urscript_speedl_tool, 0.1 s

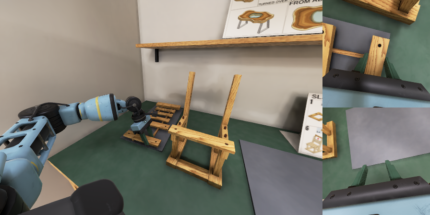R 375 284 -4, 25 82 51, 89 1 -46, 52. L -65 401 439, 33 94 -12, -38 2 -93, 45. Base. Head 43 26. Camera 434, 0 44 90, 100 0 0

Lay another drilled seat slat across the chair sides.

speedl(in_tool([0.000, 0.000, 0.000, 0.00, 0.00, 0.00]), a=5) # right
rq_move(135) # right
speedl(in_tool([0.051, -0.003, -0.125, 0.00, 0.00, 0.00]), a=5) # left
rq_move(173) # left
set_base([0.000, 0.000, 0.00])
set_head([0.00, 0.00])
